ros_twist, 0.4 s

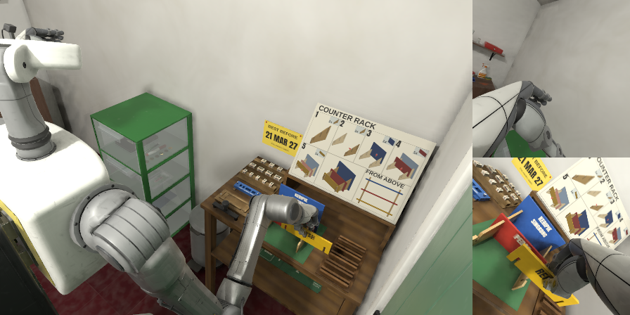R 601 -400 125, 11 -30 -95, 99 0 11, 1, tips 17 41 134, 26 57 136, 7 58 135, -11 47 60. L 386 491 597, 90 -25 -35, -34 -91 -23, 104, tips 9 10 133, 25 -112 135, 6 -113 135, -11 -113 131. Base. Camera -112 -583 947, 66 45 -61, 60 -80 5

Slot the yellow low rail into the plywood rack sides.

right_twist: {linear: {x: 0.022, y: 0.168, z: -0.018}, angular: {x: 0.00, y: 0.04, z: -0.01}}
right_gripper: {position: 0.001}
right_thumb: {thumb_x: 0.000, thumb_y: 0.000, thumb_z: 0.000}
right_index: {index_x: 0.000, index_y: 0.000, index_z: 0.000}
right_middle: {middle_x: 0.000, middle_y: 0.000, middle_z: 0.000}
right_ring: {ring_x: 0.000, ring_y: 0.000, ring_z: 0.000}
left_twist: {linear: {x: 0.000, y: 0.001, z: 0.000}, angular: {x: 0.00, y: 0.00, z: 0.00}}
left_gripper: {position: 0.104}
left_thumb: {thumb_x: 0.000, thumb_y: 0.000, thumb_z: 0.000}
left_index: {index_x: 0.000, index_y: 0.000, index_z: 0.000}
left_middle: {middle_x: 0.000, middle_y: 0.000, middle_z: 0.000}
left_ring: {ring_x: 0.000, ring_y: 0.000, ring_z: 0.000}
cmd_vel: {linear: {x: 0.000, y: 0.000}, angular: {z: 0.000}}
